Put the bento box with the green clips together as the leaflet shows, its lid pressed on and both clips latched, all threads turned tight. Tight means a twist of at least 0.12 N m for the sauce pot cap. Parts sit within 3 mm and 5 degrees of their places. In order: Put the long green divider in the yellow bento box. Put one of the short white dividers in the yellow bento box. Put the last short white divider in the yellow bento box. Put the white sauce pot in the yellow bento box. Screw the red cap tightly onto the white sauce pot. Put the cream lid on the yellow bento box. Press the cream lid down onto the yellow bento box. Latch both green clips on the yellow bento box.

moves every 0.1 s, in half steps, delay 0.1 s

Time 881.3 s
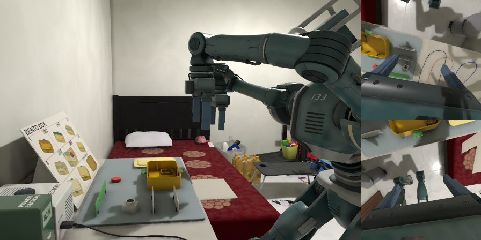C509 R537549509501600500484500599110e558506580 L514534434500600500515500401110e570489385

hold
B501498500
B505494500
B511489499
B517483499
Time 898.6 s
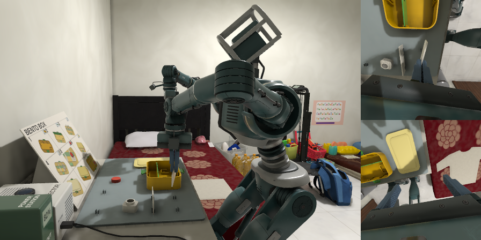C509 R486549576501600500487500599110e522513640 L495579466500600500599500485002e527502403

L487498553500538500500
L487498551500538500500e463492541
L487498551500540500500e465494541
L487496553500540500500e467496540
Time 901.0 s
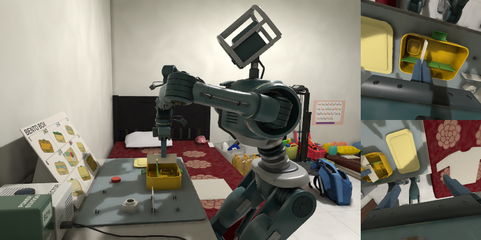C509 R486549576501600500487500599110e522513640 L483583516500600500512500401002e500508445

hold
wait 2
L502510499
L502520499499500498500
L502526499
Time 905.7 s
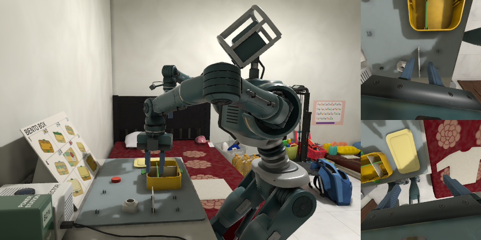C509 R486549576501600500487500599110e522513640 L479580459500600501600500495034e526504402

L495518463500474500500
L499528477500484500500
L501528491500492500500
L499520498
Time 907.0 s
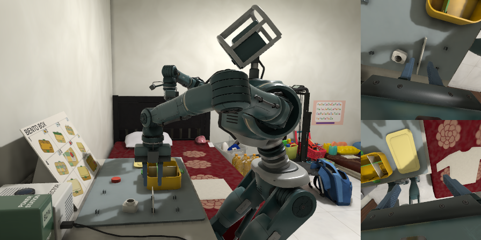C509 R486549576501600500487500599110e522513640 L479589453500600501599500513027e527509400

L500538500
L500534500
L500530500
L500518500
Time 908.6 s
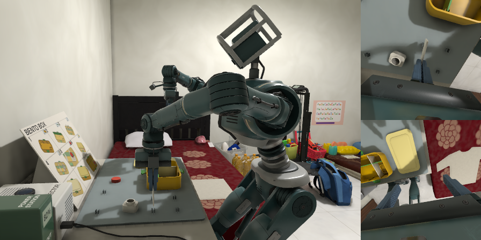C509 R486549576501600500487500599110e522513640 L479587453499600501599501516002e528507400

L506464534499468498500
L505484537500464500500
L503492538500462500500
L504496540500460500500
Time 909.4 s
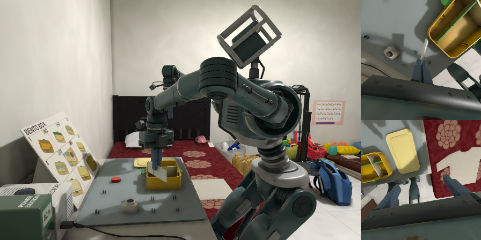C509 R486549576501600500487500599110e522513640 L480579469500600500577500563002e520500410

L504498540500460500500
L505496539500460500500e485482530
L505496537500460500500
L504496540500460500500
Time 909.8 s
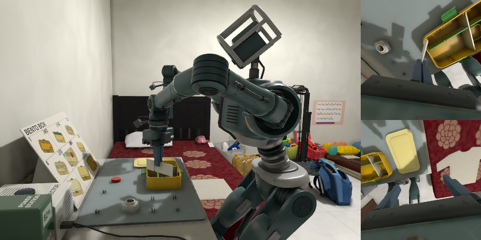C509 R486549576501600500487500599110e522513640 L481578477500600500556500583002e517497417

L504496540502460499500
L504496540502462499500
L505496539500462500500
L504496540500460500500
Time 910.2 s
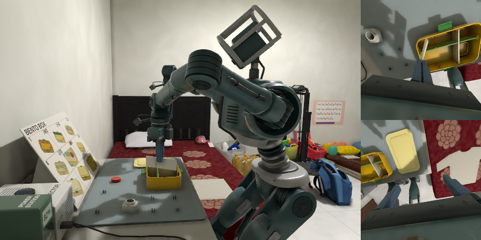C509 R486549576501600500487500599110e522513640 L482577485500600500530500595002e513495423

L504496540500460500500
L504496540500462500500
L505500537501462502500
L504512531500468500500
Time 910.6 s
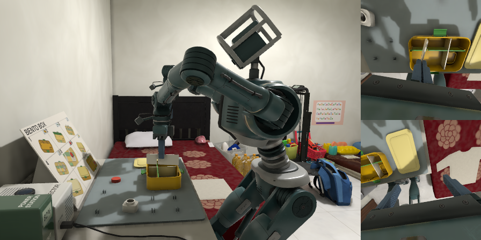C509 R486549576501600500487500599110e522513640 L483576494500600500502500600002e511492431

L503524523502476499500
L501528513502488499500
L499524503500496500500e494504511
L500518500
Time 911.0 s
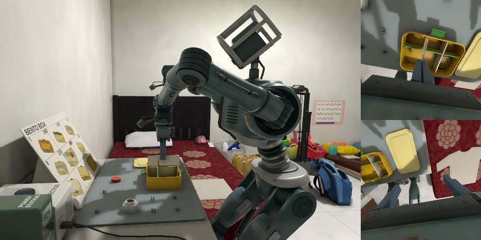C509 R486549576501600500487500599110e522513640 L483581498500600501487499599002e508494434

L500512500
L500508500
hold
L500502500
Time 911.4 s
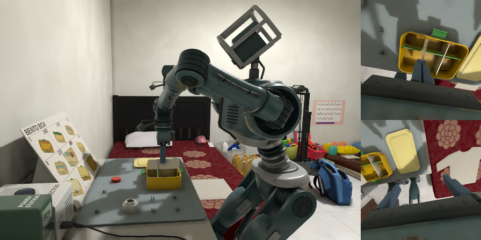C509 R486549576501600500487500599110e522513640 L483583498500600500487500599002e508494435

hold
hold
hold
L499510498
L498520496498500501500
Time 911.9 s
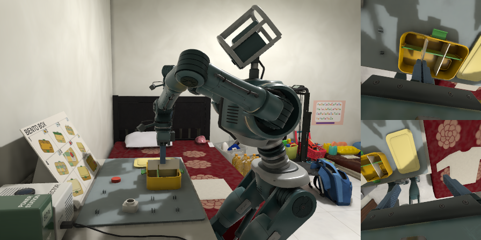C509 R486549576501600500487500599110e522513640 L483584497500600500487500599002e508494435

L498524496
L498524501
L498528501
L500532500
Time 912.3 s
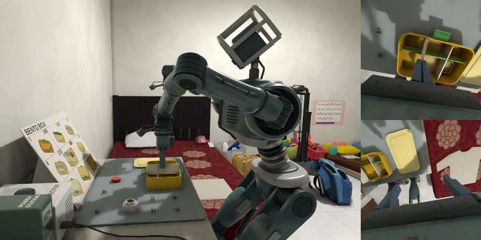C509 R486549576501600500487500599110e522513640 L483590497500600499487500599002e506497436

L500534500
L500534500
L500528500
L500522500
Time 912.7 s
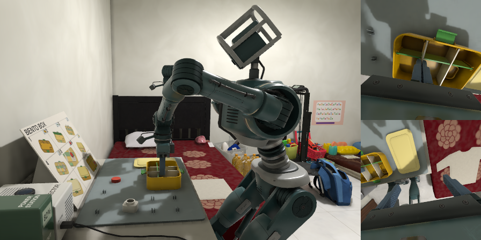C509 R486549576501600500487500599110e522513640 L483597497500600499488501599002e504501438

L500512500
hold
hold
L500508500500500500516
hold
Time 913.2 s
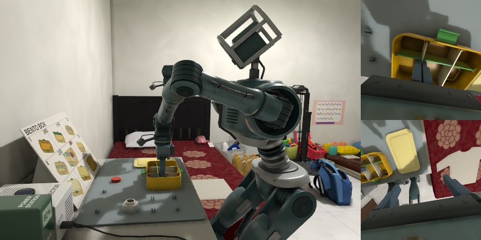C509 R486549576500600500487500599110e522513640 L483597497500600499487501599004e504501438

hold
hold
L500486500
L500464500
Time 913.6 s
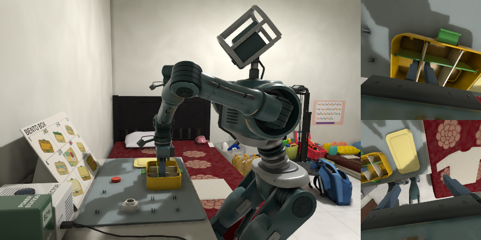C509 R486549576501600500487500599110e522513640 L483597497500600499487501599018e504501438

L498442494500504500534
L493432483500512500500
L488444470500522500500
L485468459500532500500
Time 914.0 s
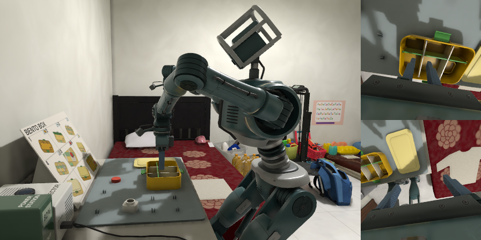C509 R486549576501600500487500599110e522513640 L482585494499600500496500600037e508496432

L483488453500536500500
L479496450500538500500
L479498450499538498500
L479498450499540498500e515506468
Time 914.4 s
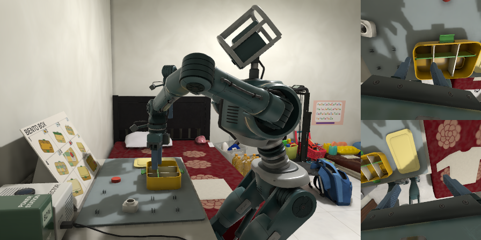C509 R486549576501600500487500599110e522513640 L478583484500600500523500597052e511498424

L479498450500540500500
L479496450501538502500
L481498449500538500500
L479496450498538501500
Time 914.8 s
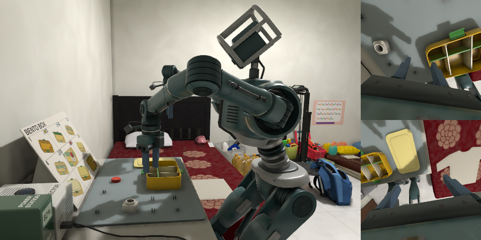C509 R486549576501600500487500599110e522513640 L473583473500600500550500587052e515500416

L480496452498538501500
L480496452500538500500
L481498449500540500500
L479498450500540500500
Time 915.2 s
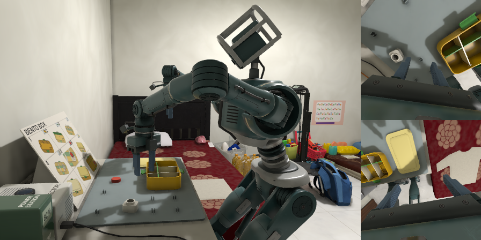C509 R486549576501600500487500599110e522513640 L469582463500600500572500570052e518503411

L479496450500538500500
L479496450500538500500
L481498449498538501500
L480498452498540501500
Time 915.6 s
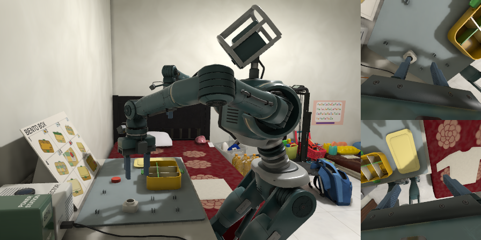C509 R486549576501600500487500599110e522513640 L465581452500600500588500547052e521505406

L482504458500534500500e509506490
L486520467500526500500
L491528478500516500500
L496528491500508500500
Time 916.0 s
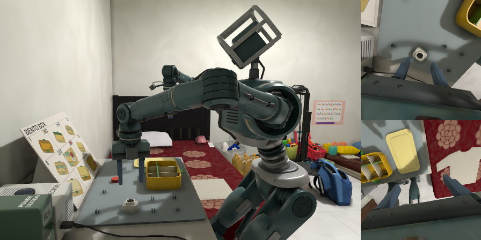C509 R486549576501600500487500599110e522513640 L462584445500600500596500528052e522508405

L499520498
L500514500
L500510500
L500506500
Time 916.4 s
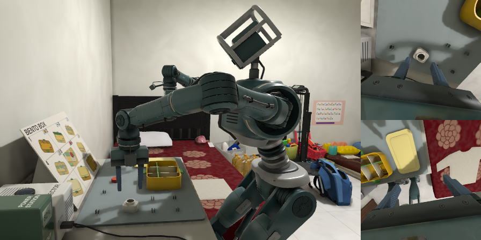C509 R486549576501600500487500599110e522513640 L462588444500600500596500527052e522509405

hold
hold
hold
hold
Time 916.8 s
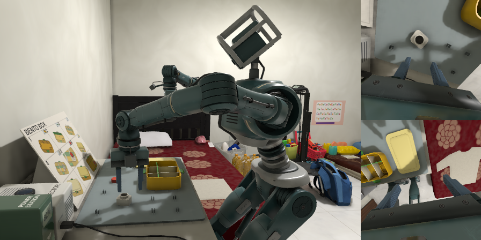C509 R486549576501600500487500599110e522513640 L462588444500600500596500527052e522510405

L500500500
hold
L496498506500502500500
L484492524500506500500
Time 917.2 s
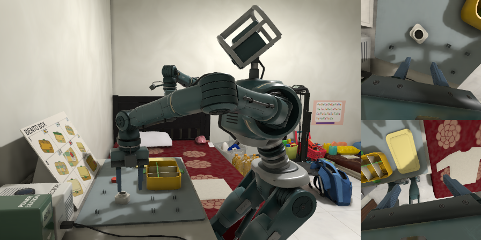C509 R486549576501600500487500599110e522513640 L462588445500600500596500527052e521510405

L474484541500508500500
L467482551500512500500
L469488545500512500500
L481504527
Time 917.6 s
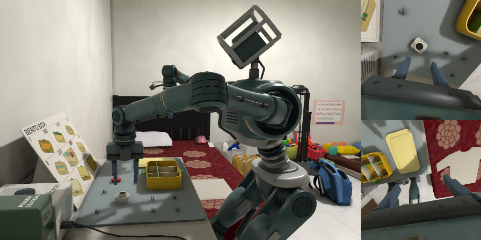C509 R486549576501600500487500599110e522513640 L455585454500600500598500520052e515509412

L495516509
L500516500
L499510498
L500506500
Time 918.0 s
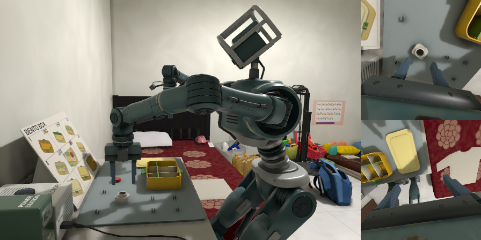C509 R486549576501600500487500599110e522513640 L455588455500600500598500519052e514511414

L500504500
hold
hold
L495512509500504500490
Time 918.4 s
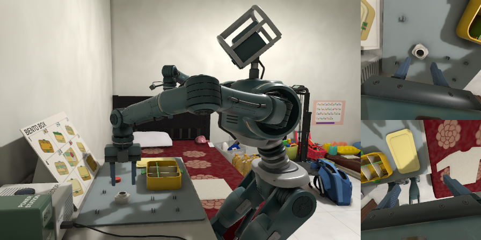C509 R486549576501600500487500599110e522513640 L455588455500600500598500519052e514511414

L489524515500506500500
L489534515500506500500
L493536509500504500500
L498536505
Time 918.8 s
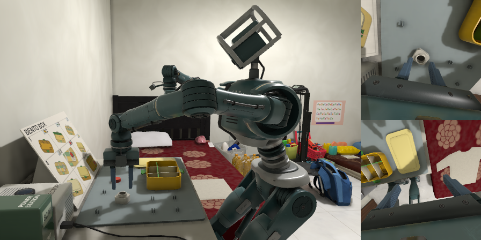C509 R486549576501600500487500599110e522513640 L453594458500600500599500515042e511514416

L499530503e494508507
L500518500
hold
hold
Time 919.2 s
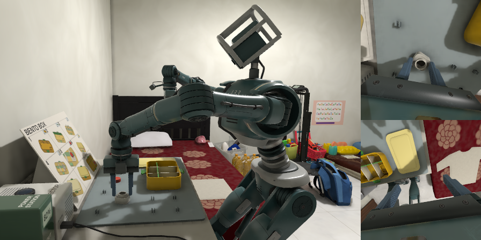C509 R486549576501600500487500599110e522513640 L453599458500600500599500515042e510516417

L500500500500500500476
hold
hold
hold
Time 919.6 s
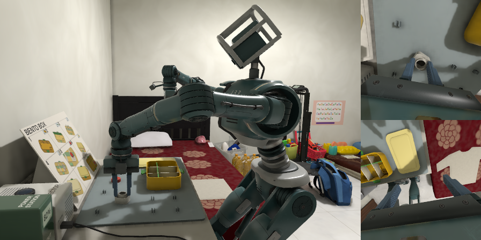C509 R486549576501600500487500599110e522513640 L453599458500600500599500515028e510516417

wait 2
L500496500
L500476500
L501450502
L506424508
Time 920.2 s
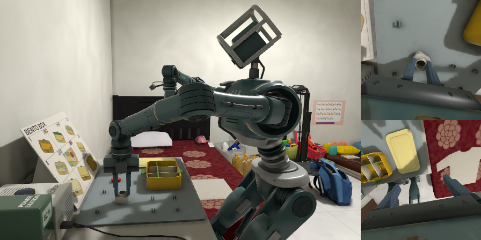C509 R486549576501600500487500599110e522513640 L453595458500600500599500515027e511513417

L512412523500496500500
L526434552500492500500
L539466579500488500500
L548488593500486500500e485474537
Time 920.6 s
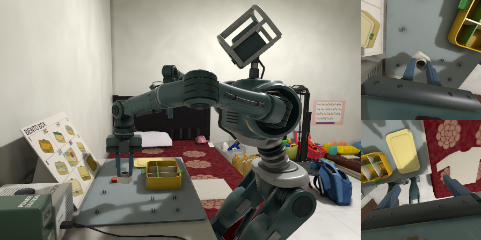C509 R486549576501600500487500599110e522513640 L457581466500600500598500519027e511506419

L548494595500484500500e484472544
L548496595499484498500
L548496595502486499500
L548496595502486499500
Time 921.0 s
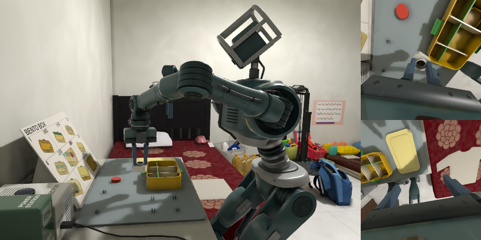C509 R486549576501600500487500599110e522513640 L467579486500600499595500530027e508501429

L548494595500484500500
L546494595500484500500
L546496595500486500500
L548496593502486499500
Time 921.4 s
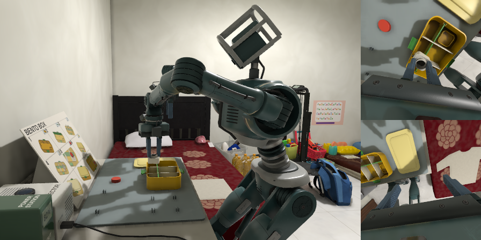C509 R486549576501600500487500599110e522513640 L477578506500600499592501540027e504498442

L545498587502486499500
L533510564500488500500
L520524542e494504542
L508528520502498499500e495508524
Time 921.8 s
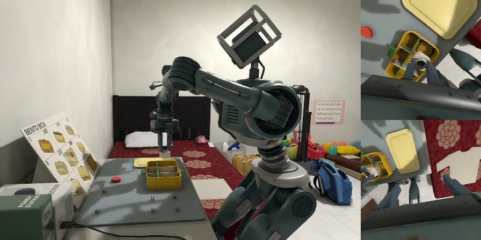C509 R486549576501600500487500599110e522513640 L485579522500600499588501548027e502498455

L502524506
L499518498
L499512498
L500506500
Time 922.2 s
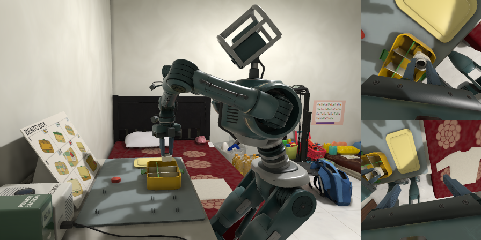C509 R486549576501600500487500599110e522513640 L485584523500600500587500549027e501500456

L500504500
hold
hold
hold
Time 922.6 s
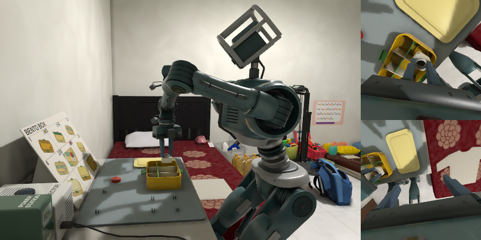C509 R486549576501600500487500599110e522513640 L485585523500600500587500549027e501500456

L501514502
L501530502
L501542502
L500544500
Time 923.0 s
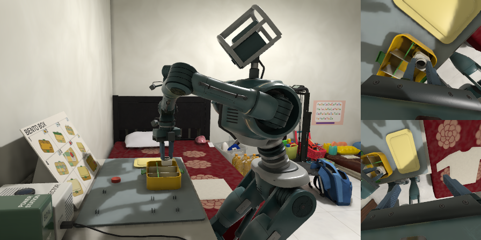C509 R486549576501600500487500599110e522513640 L486590524500600500587500548027e500503457

L500538500
L497530499
L498524501
L500520500
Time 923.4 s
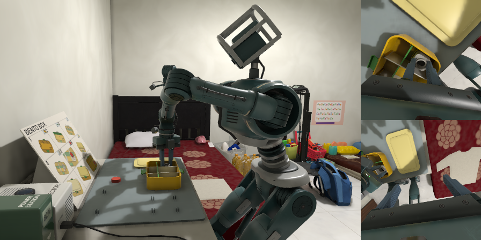C509 R486549576501600500487500599110e522513640 L485597524500600500587500549027e499507458

hold
L500506500
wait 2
L500506500498500501510
L500506500498500501508
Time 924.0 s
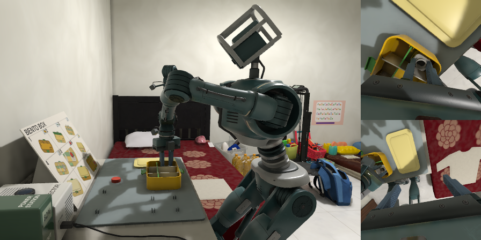C509 R486549576500600500487500599110e522513640 L486598524500600500587500549028e499507459

hold
hold
R492504490501500502460 L500490500
R479514472501500502460 L500466500
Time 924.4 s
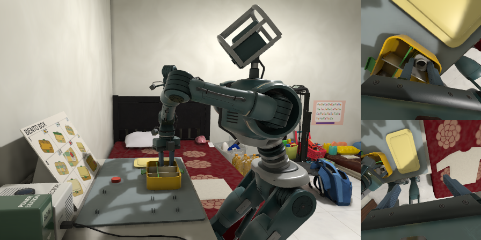C509 R486549576500600500487500599110e521513639 L486598524500600500587500549035e499507459

R467524451500500500460e457484470 L503442492505502502489
R458530435500500500460 L510430478513506505500
R451534425 L516438465520512507500
R449538419 L520462455527518508500
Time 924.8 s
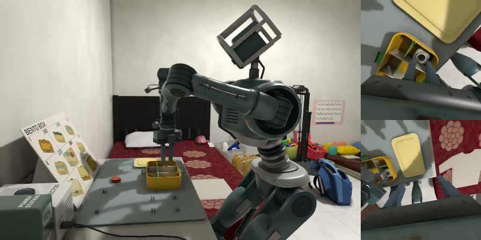C509 R479555565500600501487499599076e510510630 L487586521497600506589500546024e502499448

R446540418 L524480449530520509500
R446538417498498501500 L527484445532520510500e542504383
R446538418 L528484447532520510500
R446538418 L528484447532520510500
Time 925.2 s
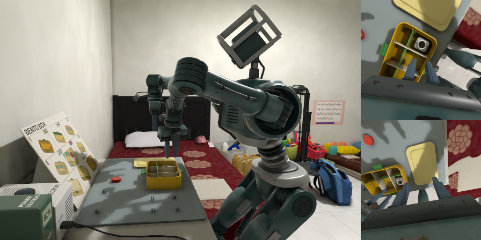C509 R468563548501600500486500599058e496511615 L492581510493596529595498532024e511500423

R445540419 L528486447532520510500
R445540419 L528484447530520509500
R445538419e463514411 L524492453527518508500
R446538418e470510407 L519510464522514506500
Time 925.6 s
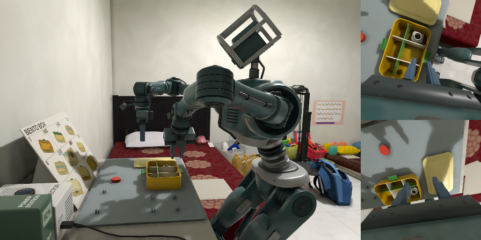C509 R457572530501600500486500599058e487514597 L498577499492586551598499518024e526509401

R445538419501498502500e475518404 L512524476512508504500
R445538419e480528400 L504524490505504502500
R445536421e488528399 L499520498
R449536424e496530398 L500516500
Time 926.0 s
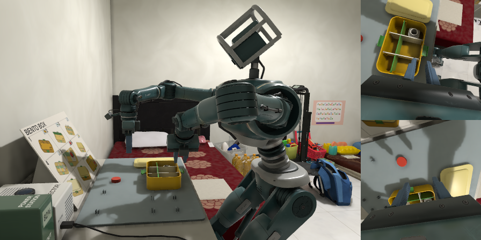C509 R446580513501600500485500599058e482519575 L500581495492581559599501512024e531515396

R459538437e504526412 L500510500
R472540460 Le497498503
R483536481 L500502500
R493528494
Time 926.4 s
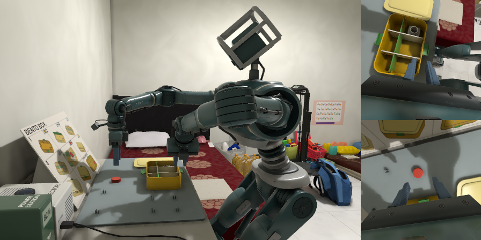C509 R438588501501600501485500599058e483524561 L500583495492581558599501512024e530515396

R497524499
R500516500
R500508500
R500504500
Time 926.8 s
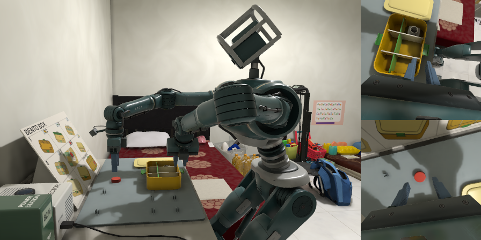C509 R438593501501600500485500599058e483526560 L500584495492581558599500512024e530515396

R500502500
R500502500
hold
hold
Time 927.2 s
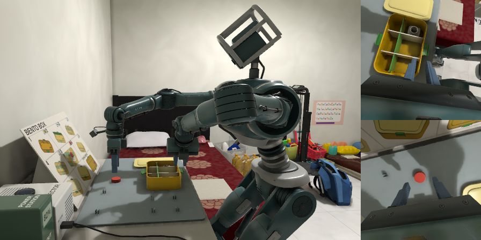C509 R438593501500600500485500599058e483526560 L500584495492581558599500512024e530515396

hold
R502514499500500500489 L501516502500500500492
R503528497 L501530502
R503538497 L500538500
R501538497 L500536500502498499500
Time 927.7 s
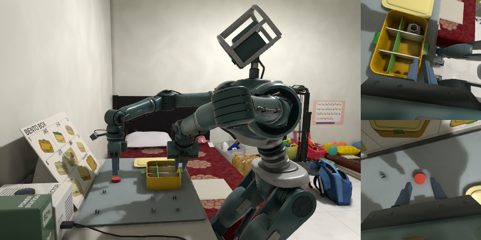C509 R438598501501600500485500599047e483529559 L500589495492581558599500512016e529517397

R499536498 L500534500
R500530500 L500530500
R500518500 L500518500
hold
